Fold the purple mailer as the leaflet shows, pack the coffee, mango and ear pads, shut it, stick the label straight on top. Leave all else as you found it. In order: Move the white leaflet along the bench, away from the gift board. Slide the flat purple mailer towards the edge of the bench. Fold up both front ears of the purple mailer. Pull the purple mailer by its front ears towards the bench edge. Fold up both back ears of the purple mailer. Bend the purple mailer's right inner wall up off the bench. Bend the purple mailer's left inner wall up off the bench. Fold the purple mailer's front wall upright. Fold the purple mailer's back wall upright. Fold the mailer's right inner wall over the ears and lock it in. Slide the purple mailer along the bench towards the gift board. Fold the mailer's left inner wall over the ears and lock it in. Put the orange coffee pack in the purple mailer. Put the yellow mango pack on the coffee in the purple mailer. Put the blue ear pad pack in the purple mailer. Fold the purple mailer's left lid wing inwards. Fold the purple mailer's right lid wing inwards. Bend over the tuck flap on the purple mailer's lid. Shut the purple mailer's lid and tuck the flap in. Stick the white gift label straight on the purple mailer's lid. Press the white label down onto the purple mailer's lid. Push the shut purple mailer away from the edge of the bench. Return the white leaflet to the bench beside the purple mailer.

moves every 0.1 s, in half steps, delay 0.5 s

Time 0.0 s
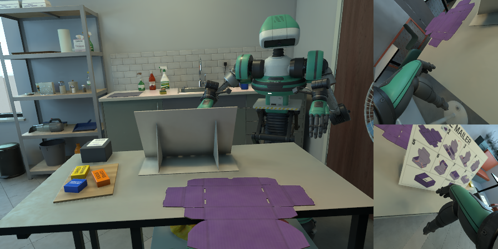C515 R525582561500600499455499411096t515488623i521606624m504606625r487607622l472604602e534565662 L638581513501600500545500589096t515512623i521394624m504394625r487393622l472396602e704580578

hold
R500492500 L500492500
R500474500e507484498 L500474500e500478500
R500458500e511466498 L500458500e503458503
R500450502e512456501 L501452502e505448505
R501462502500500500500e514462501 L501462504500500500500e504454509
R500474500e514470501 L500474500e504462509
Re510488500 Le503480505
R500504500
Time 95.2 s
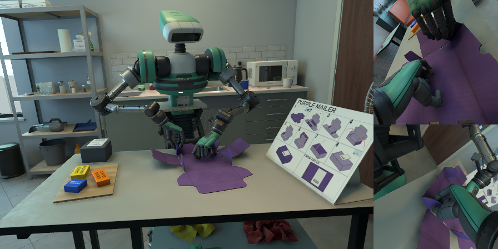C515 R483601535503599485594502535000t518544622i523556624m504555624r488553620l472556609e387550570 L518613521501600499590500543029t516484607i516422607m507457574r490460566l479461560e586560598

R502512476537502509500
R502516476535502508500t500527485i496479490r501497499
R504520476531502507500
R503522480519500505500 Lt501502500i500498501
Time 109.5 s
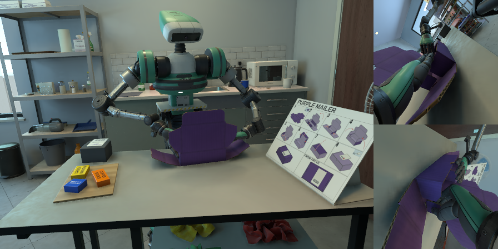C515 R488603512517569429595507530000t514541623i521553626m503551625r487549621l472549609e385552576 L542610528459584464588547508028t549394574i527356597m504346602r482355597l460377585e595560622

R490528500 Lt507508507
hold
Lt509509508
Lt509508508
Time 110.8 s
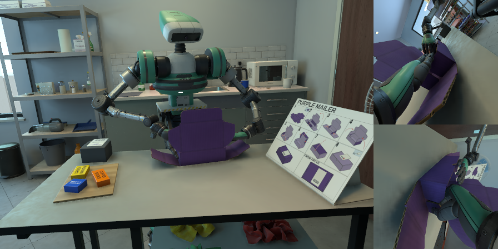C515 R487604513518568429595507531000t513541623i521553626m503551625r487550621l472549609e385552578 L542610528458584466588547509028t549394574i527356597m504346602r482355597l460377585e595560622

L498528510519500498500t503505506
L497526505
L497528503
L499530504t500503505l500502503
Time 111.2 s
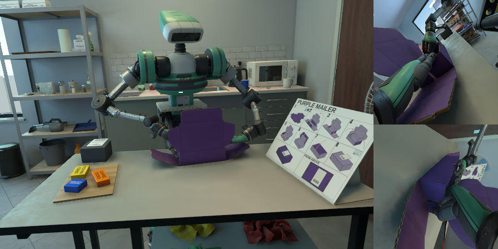C515 R488604513518568429595507531000t513541623i521553626m503551625r487550621l472549609e385552578 L541613531454588488585548521030t552396575i527356597m504346602r482355597l460377585e594560617

Lt499503504l500503503
L499532504t498502504l500504505
Lt497501503l499504505
Lt499501503l499504504
Lt498501503l499504504
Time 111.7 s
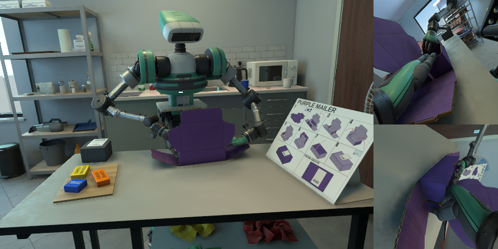C515 R488604513518568429595507530000t513541623i521553626m503551625r487550621l472549609e385552578 L540613532452588497584547526031t555397576i527356597m504346602r482355597l460375582e594560614

Lt497501503l499504505
R501502496500500500500 L497528503t496501504l499504504
hold
L499528504505500495500
L499528506l500504505
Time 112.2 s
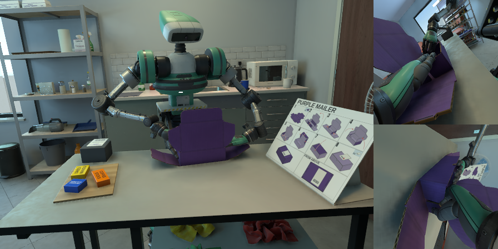C515 R487604513518568429595507530000t513541623i521553626m503551625r487550621l472549609e385552578 L540614532452588496584547526030t554396575i527356597m504346602r482355597l460376583e594560614

Lt495501504
R500500498500500500500
Ll500504504
Lt495501504
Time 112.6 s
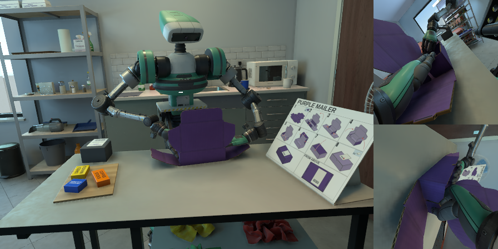C515 R488604513518567428595507531000t514541623i522553626m503551625r487549621l472549609e385552578 L540614532452588496584547525029t554395573i527356597m504346602r482355597l460378585e594560615

Ll501504504
Rt503526488i498483493m502493496r501497499 Lt495501505l501502504
Rt501509497i499494498m501497499r500499500 L499530506
Rt500499500i499500500m499500500r500501500l500501500
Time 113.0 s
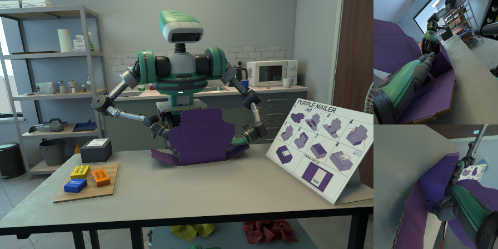C515 R488604513518567428595507531000t515541623i522553626m503551625r487549621l472549609e385552578 L540614532452588495584548525029t553395573i527356597m504346602r482355597l460377585e594560615

Rt499499500i499501500m499501500l500502500 Lt497502504
R501502496t500499499i500502499m499502499r500502499l500503500 Ll501507508
Rt500499499i500502499m500503499r500503500l500503500
Rt500495500i500508500m500507500r500507500l500507500 Lt495500504l501508508
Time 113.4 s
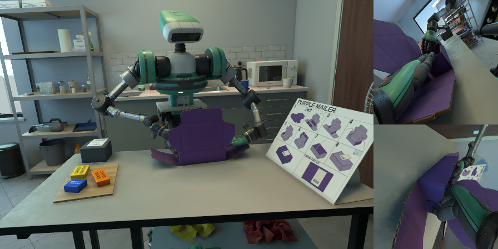C515 R488604513518567428595507531000t515541623i523554626m503551625r487549621l472549609e384552578 L540614532452588496584547525029t553395573i527356597m504346602r482355597l460377585e594560615

Rt500488501i499511500m501512501r500513500l500515500 Lt495500503l501509509
Ri499510500m501512501r501510500 Lt496500502l500505505
Rt500494501m501507500r501510500l500508500 L501534506t498501502l500504503
Ri500502500l500505500 Ll500504503
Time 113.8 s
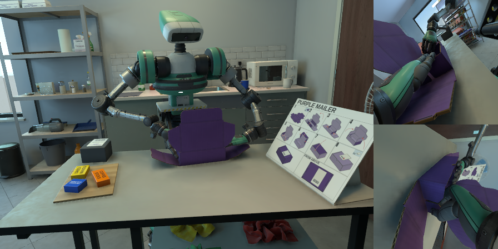C515 R488604513518567428595507531002t515538624i522555626m503553625r487551621l472551609e385552578 L540613532452588494584548524029t553396575i527356597m504346602r482355597l460375583e594560615

Lt498501502l500504503
Lt497500502l499504503
Lt496500502l499504502
Lt497500501
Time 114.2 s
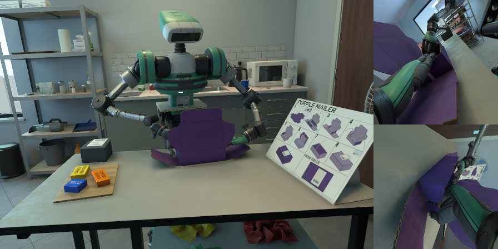C515 R488604513518567428595507531022t515528624i521566626m503565626r487563621l472565609e385552578 L540613532452588493585548524029t552395576i527356597m504346602r482355597l461378586e594560615

Lt498501502
Lt500502504l500501500
L499526506l500499498
L499528506t499503505l500501502
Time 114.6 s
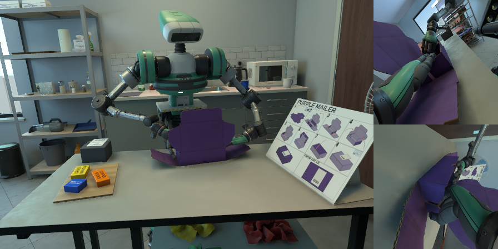C515 R488604513518567428595507531026t515526625i521568626m504567625r488568621l472569609e385552578 L540613531453588493585548524029t552396575i527356597m504346602r482355597l460377586e594560615

L499530504t497503506
R500498500504500501500 Ll501502504
R493478513509502504500 L499530506t496502506
R486460525509502504500 Lt496502507
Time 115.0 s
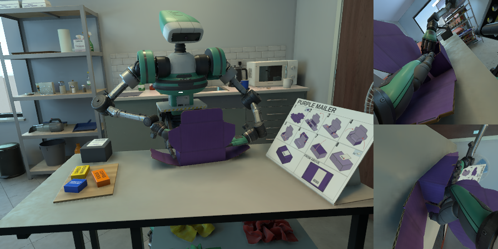C515 R488604513518567428595507531026t515526625i521568626m504567625r488568621l472570609e385552578 L540614532452588496584547525028t552394572i527356597m504346602r482355597l460379585e594560615

R487460521516502502500 Ll500504505
R490468508525502498500i500499500 Lt498504507
R491476496532502495500 Lt496503505l500502503
R490484489534502496500 Lt497503506l500502503
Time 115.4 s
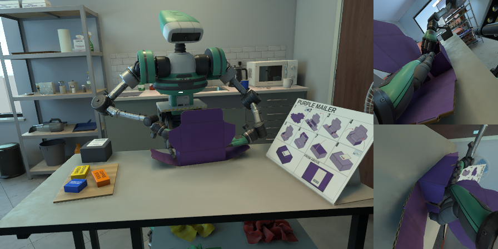C515 R488603513518568429595507531026t515526625i521568626m504567625r488568621l472570609e384552578 L540614532452588496584547526028t552394572i527356597m504346602r482355597l460377583e593560614

R491486487536502496500 Lt499504507l500503504
R490486489536502494500r500499500 Lt498504507
R490486489536502494500 Lt498504507l500505506
R490486489536502494500 Ll500505506
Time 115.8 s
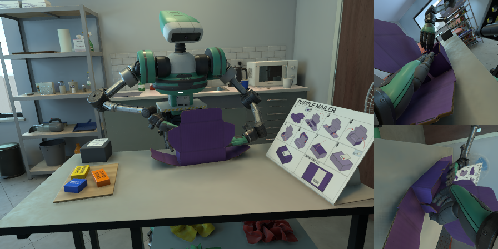C515 R485596518516576437595504530026t515526625i521568626m504567625r488568621l472570609e380545576 L540614532452587496584548525028t551394573i527356597m504346602r482355597l460377584e593560615

R492486490536500494500 Lt498503507
R492488490536500494500t500501500m500499500l500499500 Lt497503506
R492488490536502496500 Lt498503506
R490488489536502496500 Lt499504506
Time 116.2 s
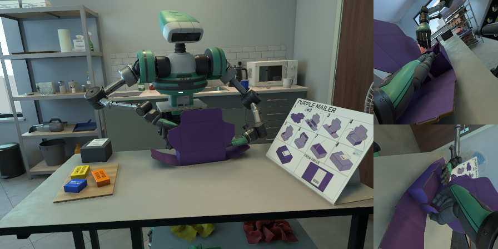C515 R482593518519589459596493529026t515526625i521567626m504567625r488568621l472570609e380541571 L540614532452587496584548525028t551394574i527356597m504346602r482355597l460376584e593560615

R482492488532502493500 L501532504
R469498484529502492500 Lt500505506l499505505
R441508482519500488500 Lt499504506
R414518480508500483500 Lt500504506
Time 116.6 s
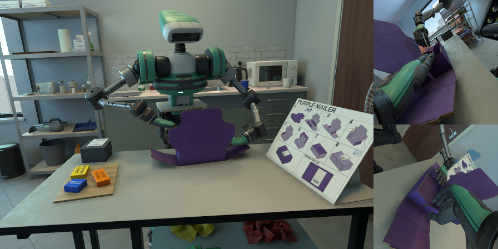C515 R480590517523596483595482525025t515527625i521567626m504567625r488567621l472569609e382542567 L540614532452587496584548525029t551395575i527356597m504346602r482355597l461377585e593560615

R402524479505500481500 Ll499504504
R400526478505500481500 Lt499503505
R401526476505502481500 Lt498503505
R409524478504502482500 Lt498502505
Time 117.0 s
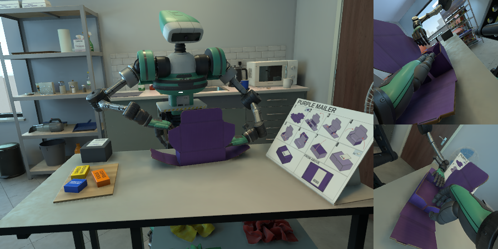C515 R476588516527596506594472518024t515527625i521567626m504566625r488567621l472569609e384543565 L540614532452587495584548525029t551395575i527356597m504346602r482355597l461378586e593560615

R444516487502500490500
hold
Ll500503504
R503502497 Lt498503504
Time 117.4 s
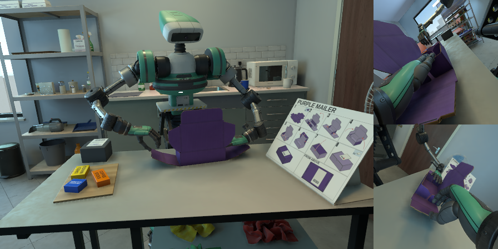C515 R456592512540591511589458517024t515527625i521567626m504566625r488567621l472569609e380541571 L540614532452588496584548525029t551395575i527356597m504346602r482355597l460379587e593560615

L499532506t499503504l500502503
hold
hold
R502532499498498489500i500499500r500499500 Lt500502505l499503504
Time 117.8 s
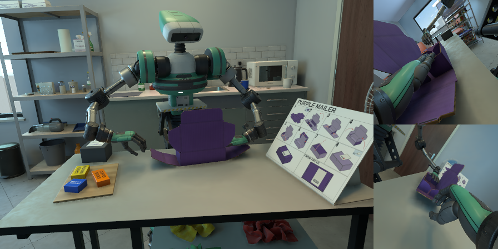C515 R443595510548587512585450515024t515527625i521567626m504566625r488567621l472569609e380542573 L540614532452588496584548525029t552395575i527356597m504346602r482355597l460379587e594560615

R506560499497496479500t500501500m500499500l500499500e534544494 Lt499502505
R520558503501498480500
R538538505502500484500 Lt498503504
R555522509503500488500 Lt499503505
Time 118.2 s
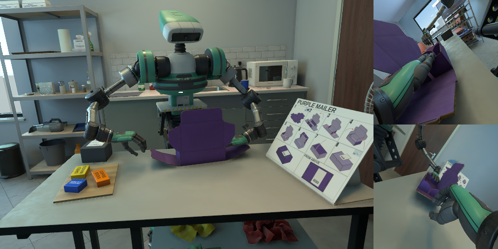C515 R443595510548587512586451515024t515527625i521567626m504566625r488567621l472569609e380542573 L540614532452588495584548525029t551395574i527356597m504346602r482355597l460376584e594560615

R566510510502500492500 Lt501504505
R568502510501500494500 Lt499502504l500505506
R563498511502500492500m500501500 Ll500506507
R553490509502500490500
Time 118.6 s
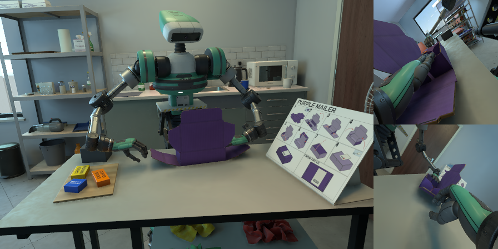C515 R446604510557581513579442517023t515528625i521566626m504565625r488566621l472568609e385549572 L540614532452588495584548525028t552395575i527356597m504346602r482355597l460374582e594560615

R546482507502500490500t500498500i500501500m500503500r500501500l500502500e506508501 Ll499505506
R538474505503500488500e501504502 Ll499506506
R534470504503500486500m501503500r500501500 Lt499503504
R534470504503500486500t500497500i500503500m501506501r500503500l500503500
